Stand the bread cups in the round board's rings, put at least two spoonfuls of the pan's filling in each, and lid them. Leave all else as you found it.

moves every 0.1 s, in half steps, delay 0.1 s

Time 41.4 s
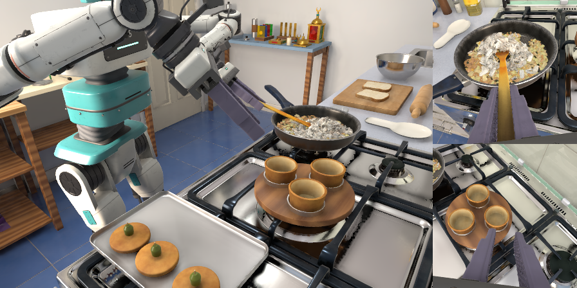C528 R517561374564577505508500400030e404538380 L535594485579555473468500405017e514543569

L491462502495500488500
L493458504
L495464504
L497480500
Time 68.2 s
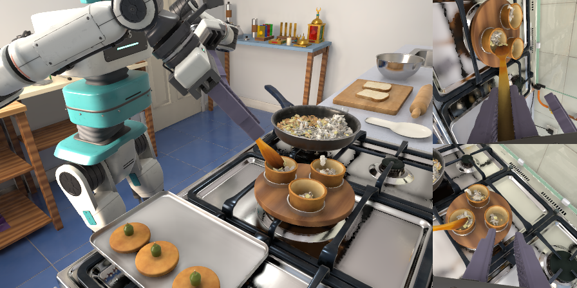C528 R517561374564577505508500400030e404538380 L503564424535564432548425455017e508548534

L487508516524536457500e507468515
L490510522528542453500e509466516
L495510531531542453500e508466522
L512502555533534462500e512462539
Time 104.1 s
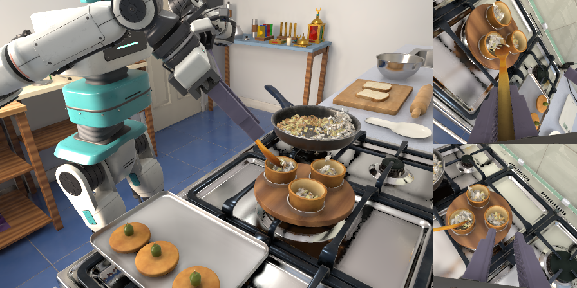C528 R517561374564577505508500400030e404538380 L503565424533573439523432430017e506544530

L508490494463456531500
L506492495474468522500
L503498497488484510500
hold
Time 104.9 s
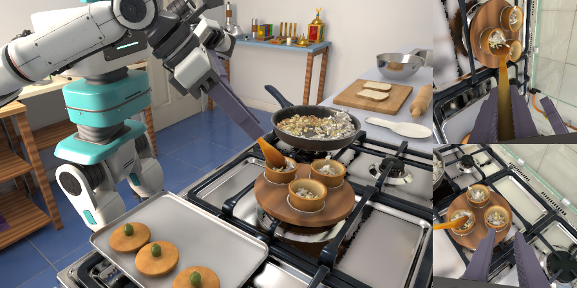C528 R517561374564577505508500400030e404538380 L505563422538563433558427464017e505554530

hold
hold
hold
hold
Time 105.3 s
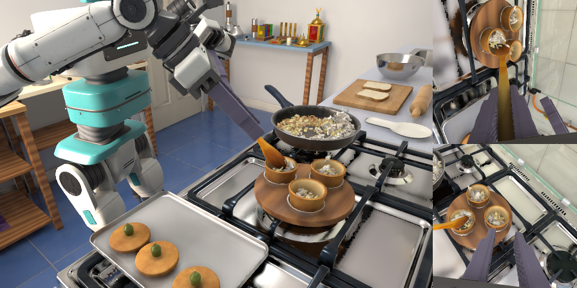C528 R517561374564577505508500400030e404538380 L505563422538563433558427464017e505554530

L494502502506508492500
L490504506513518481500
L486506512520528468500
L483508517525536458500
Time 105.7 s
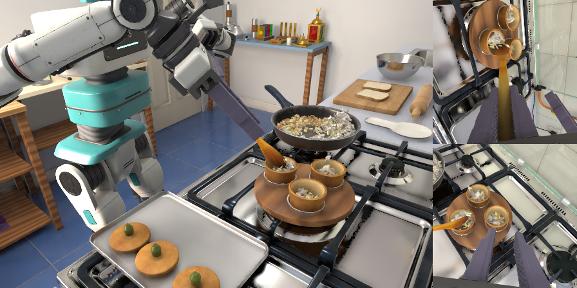C528 R517561374564577505508500400030e404538380 L503564424539564433542424451017e506551531

L484510521529540454500
L490510529532542454500
L507502549536538462500
L524494572541530471500
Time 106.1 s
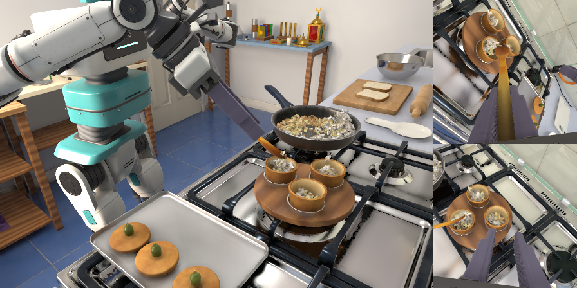C528 R517561374564577505508500400030e404538380 L501566429540565436503429430017e508546534

L535488588544522481500
L539484596547516487500e511444543
L539484596546514490500
L539486593546512490500
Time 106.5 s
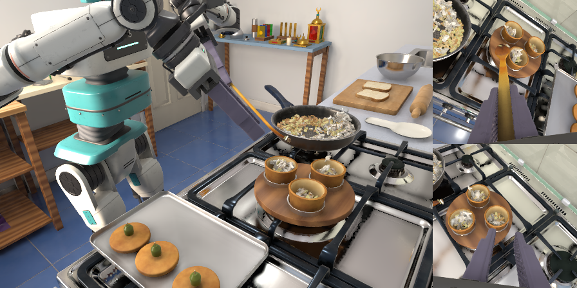C528 R517561374564577505508500400030e404538380 L508563448541578453482457412017e511536543

L539490593545512488500
L538496588545512488500e497444537
L532516575539512491500e493440535
L523536559529508494500e496468529
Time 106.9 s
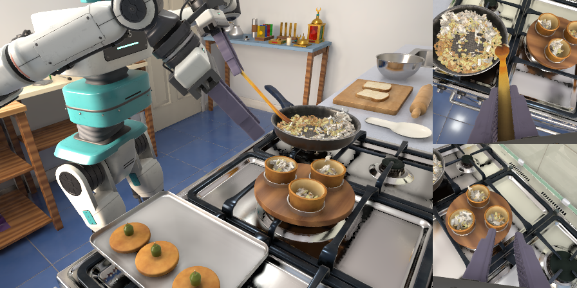C528 R517561374564577505508500400030e404538380 L517563470545587479469493405017e511522553

L517556530516504497500e503504516
L517564504
L523556493
L532542489499500498500
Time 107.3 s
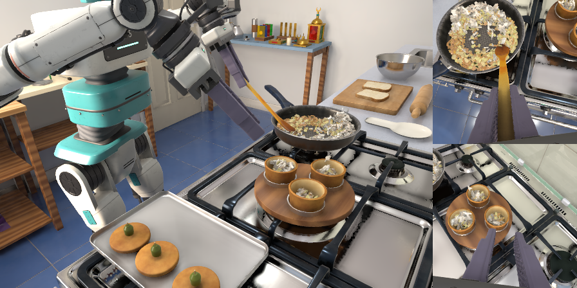C528 R517561374564577505508500400030e404538380 L522575473546588485468500405017e512526555

L542524485
L547510484500500497500
L548504483499500496500
L548502483
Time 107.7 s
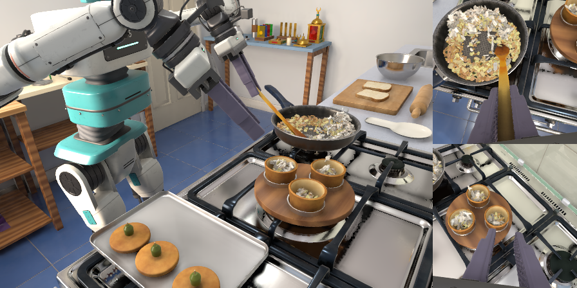C528 R517561374564577505508500400030e404538380 L531579469547587485468501405017e512528554

L550502481497500497500
L547506484498500494500
L528518490496500485500
L509532498491500477500
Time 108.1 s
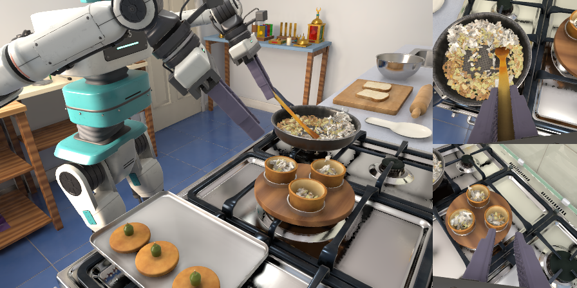C528 R517561374564577505508500400030e404538380 L540580466550585484468501405017e512529552

L494544502488500471500
L488548505489500468500
L485548504490500467500
L487542503490500467500
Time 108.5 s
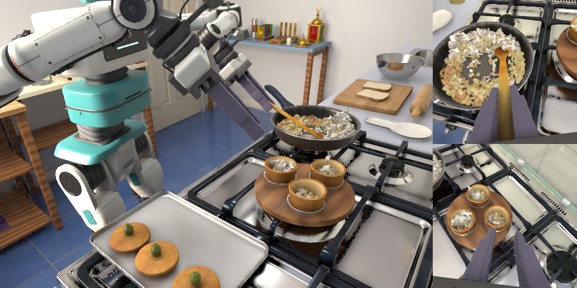C528 R517561374564577505508500400030e404538380 L538591467570567477468500405017e513537554

L488526502490500469500
L491506502491500474500
L493482504494500481500
L490464503495500488500e499482496
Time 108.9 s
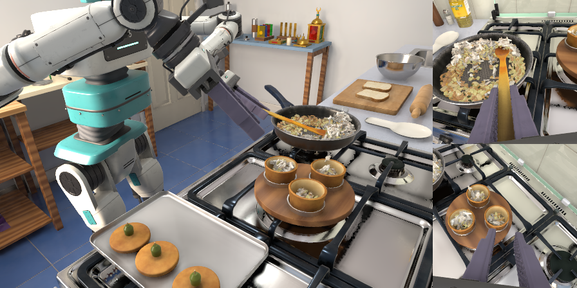C528 R517561374564577505508500400030e404538380 L536593468582551473468500405017e513541552

L491456502
L494464502
L498480501
L500492500
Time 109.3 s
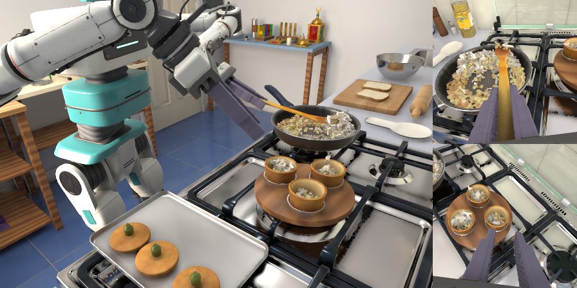C528 R517561374564577505508500400030e404537380 L535586468583549472468500405017e513537552

L500498500
hold
hold
hold
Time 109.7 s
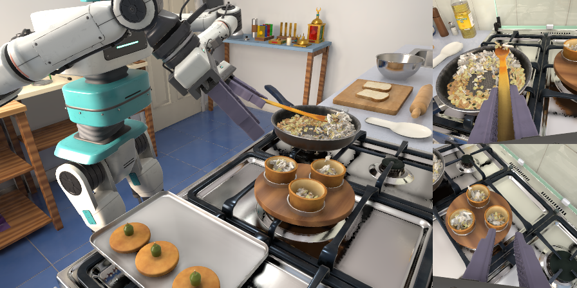C528 R517561374564577505508500400030e404537380 L535585468583549472468500405017e513537552

hold
L501502502
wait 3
L487480519503500510500
L473458539508500522500
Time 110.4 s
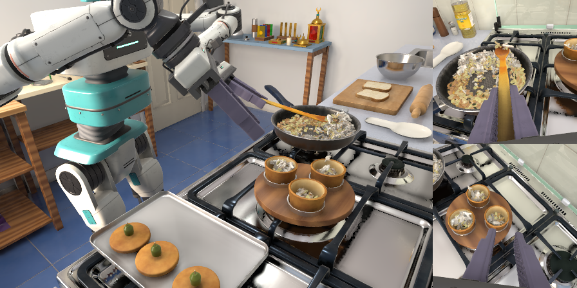C528 R517561374564577505508500400030e404537380 L535585469582550472468500405017e513536554

L467442554510500531500
L465436564513500537500
L466432568515500542500
L470436567516500544500
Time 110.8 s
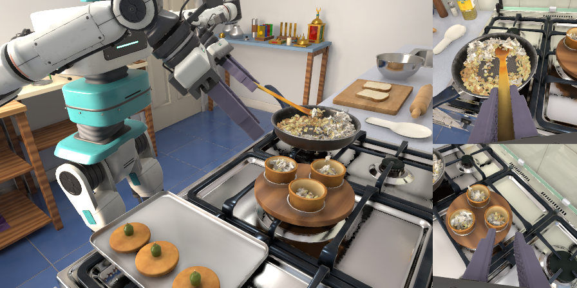C528 R517561374564577505508500400030e404537380 L527572481567570477467500405017e513526567

L477466556514500538500
L485504541510500528500
L501538520504498515500
L513556502e502522509
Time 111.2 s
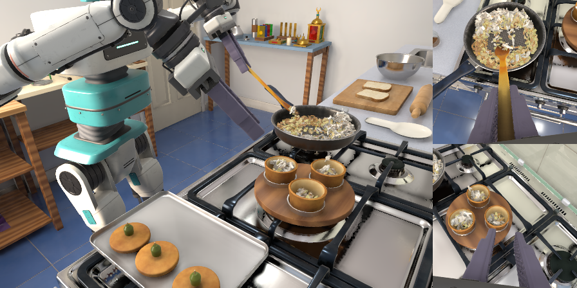C528 R517561374564577505508500400030e404537380 L523567491548586483467500406017e512525573

L525552492
L537534487
L545518485
L547508484500500497500
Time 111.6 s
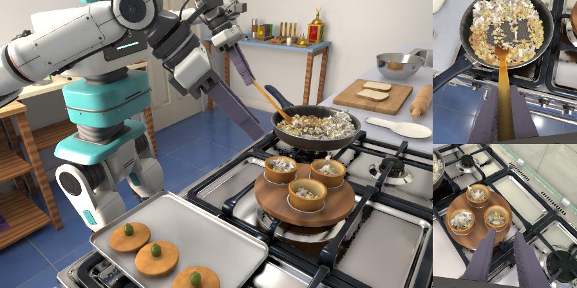C528 R517561374564577505508500400030e404538380 L529578490547587484468500405017e513530574

L548502483
L548502483
L548502483497502497500
L550502484
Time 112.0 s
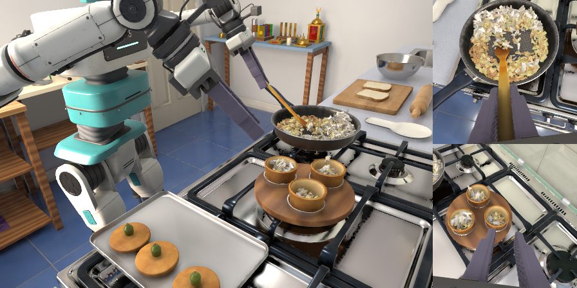C528 R517561374564577505508500400030e404538380 L540579486548586484468500405017e513531571

L550502484500500497500
L545506485499498496500
L526520491494500484500
L504534499491500474500
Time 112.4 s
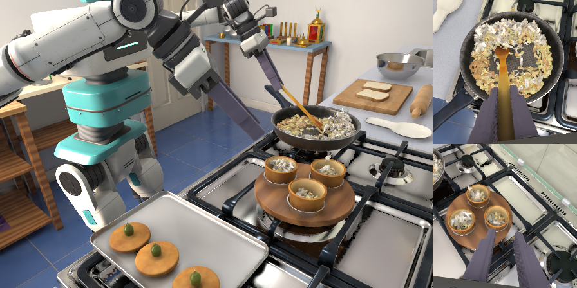C528 R517561374564577505508500400030e404538380 L550580483550585483468500405017e514533570

L491544505490500469500
L487548506489500468500
L487546503489500468500e500532513
L488540502489500468500
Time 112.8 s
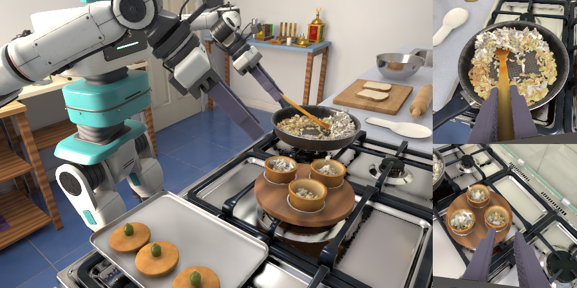C528 R517561374564577505508500400030e404538380 L548590484569569477468500405017e514541574

L490524503491500471500
L491506502491500474500
L491480502493500480500
L491462502497500487500
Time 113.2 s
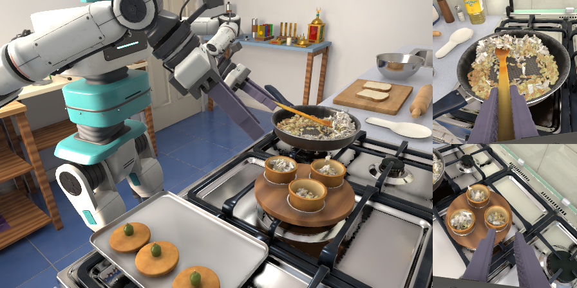C528 R517561374564577505508500400030e404538380 L546594485581551472468500405017e514546574

L493458504
L494464502
L497478503
hold
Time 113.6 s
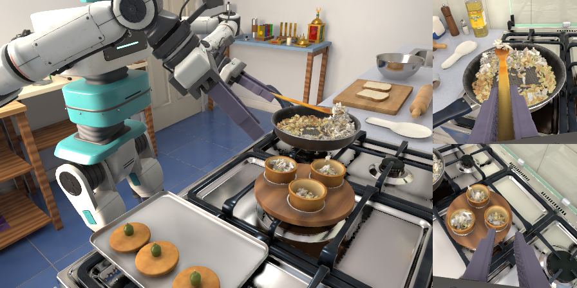C528 R517561374564577505508500400030e404538380 L544585485583548472468500405017e514543574

hold
hold
hold
hold
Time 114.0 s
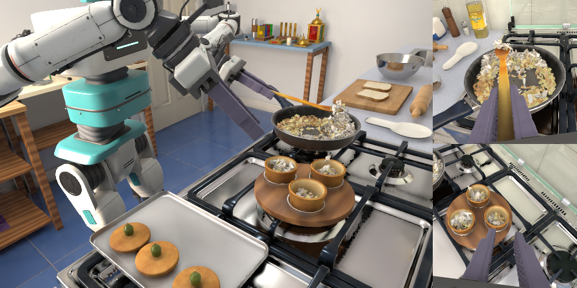C528 R517561374564577505508500400030e404538380 L544585485583548472468501405017e514543574

L485508497
L469512495e503502482
L472502479500500503500e503496466
L487488472501500507500
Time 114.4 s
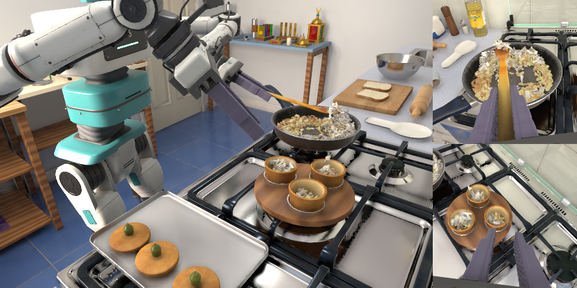C528 R517561374564577505508500400030e404538380 L540587484583548472468500405017e514543570

L508484512502500509500
L520486551502500509500
L506490513
L486496459
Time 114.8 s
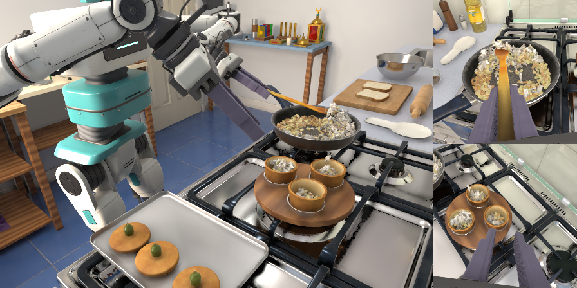C528 R517561374564577505508500400030e404538380 L542584488580554473468499405017e513541575

L494508487500500494500e503502485
L512514542498500491500e496504551
L508514535495500491500
L491516489496500493500
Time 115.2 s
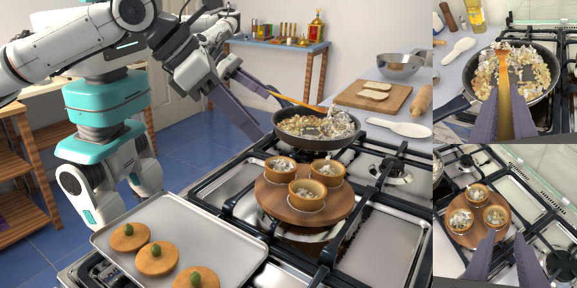C528 R517561374564577505508500400030e404537380 L542585488582550472468500405017e513542576

L490510472
hold
hold
L500500503
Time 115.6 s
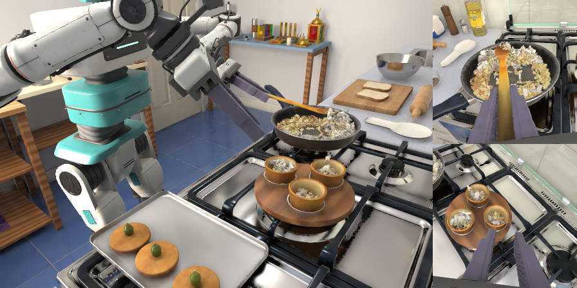C528 R517561374564577505508500400030e404537380 L540587485583548472468500405017e514544572

hold
hold
hold
hold
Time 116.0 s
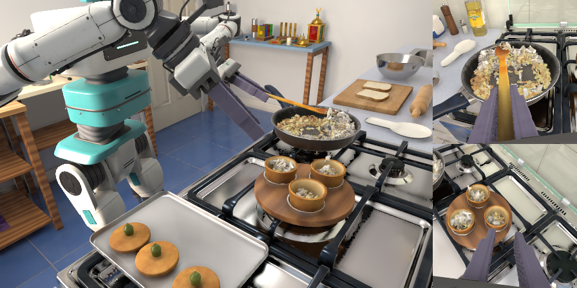C528 R517561374564577505508500400030e404537380 L540587485583548472468500405017e514544572

hold
L482474507504496515500
L465446514507490530500
L453424519509486542500
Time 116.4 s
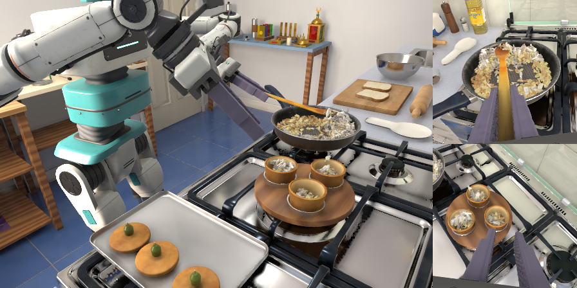C528 R517561374564577505508500400030e404537380 L539585486581552473469500405017e514542572

L451414520511484551500e493418482
L457408523515482558500e483390486
L461416522513482559500e475392489
L473468515509486545500e483438496
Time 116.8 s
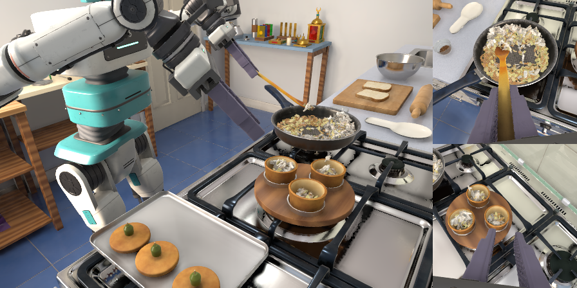C528 R517561374564577505508500400030e404538380 L528565491554583490483499402017e511519569

L492530509505492525500e497492500
L510560502502498512500
L523560499500500503500
L531544497499500496500
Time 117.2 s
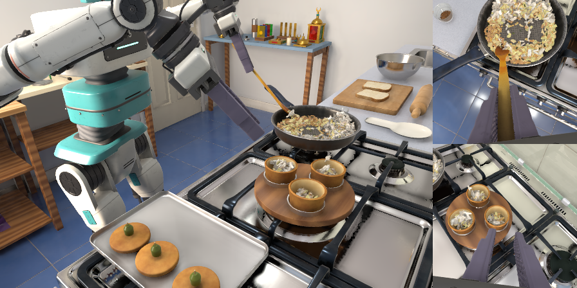C528 R517561374564577505508500400030e404538380 L527569492539592495488500401017e511519569

L539530496501500492500
L543520495499500490500
L543516495498500488500
L544514497498500488500
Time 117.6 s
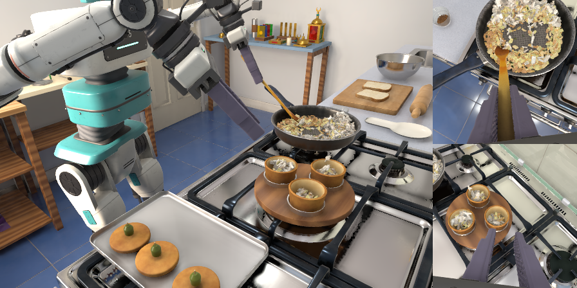C528 R517561374564577505508500400030e404538380 L536576491545589495488500401017e512524569

L543516495498500488500
L531524497499500483500
L516532497498500476500
L500542500495500470500
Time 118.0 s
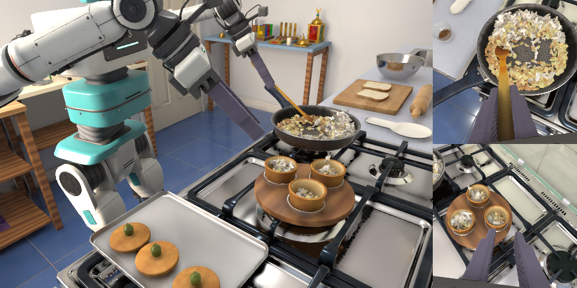C528 R517561374564577505508500400030e404538380 L543580490552585494488500401017e512526569

L486550502494500465500
L483550501496500464500
L486546502496500464500e504528468
L488530502496500467500e502520465
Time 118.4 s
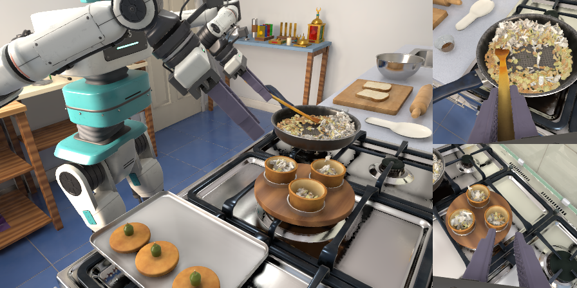C528 R517561374564577505508500400030e404538380 L541591491574566491488500401017e514534566

L490510501495500470500e499504462
L490486501498500479500e496478467
L490464501498500486500e493458477
L491458502499500493500e490450485
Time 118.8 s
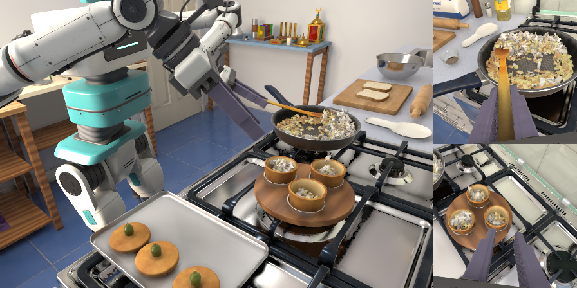C528 R517561374564577505508500400030e404538380 L539592491586550489488500401017e513530560

L493462501
L496478501
L498492501
hold
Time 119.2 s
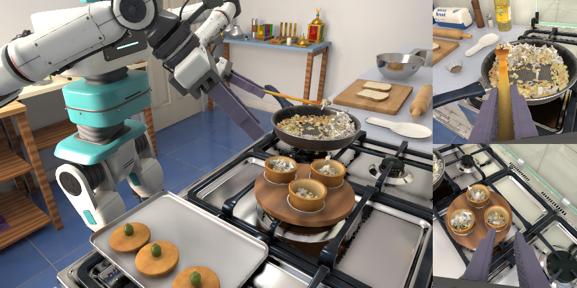C528 R517561374564577505508500400030e404538380 L537586491587548489488500401017e512525560

hold
hold
hold
L498500491502502499500
